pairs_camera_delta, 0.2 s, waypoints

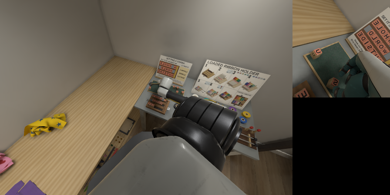R 116 -71 875, 1 56 83, -4 -83 56, 13, tips 15 27 124, 15 67 125, 6 44 74, -10 40 66, -21 39 59. Base. Head -44 55. Camera 737, 0 -57 -82

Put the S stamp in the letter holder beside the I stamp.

position x=+1 y=+7 z=+9 thumb thumb_x=+0 thumb_y=+0 thumb_z=+0 index index_x=+0 index_y=+0 index_z=+0 middle middle_x=+0 middle_y=+0 middle_z=+0 little little_x=+0 little_y=+0 little_z=+0 | base forward=+0 left=+0 turn_left=+0.0 | head pan=+0.2 tilt=+0.0
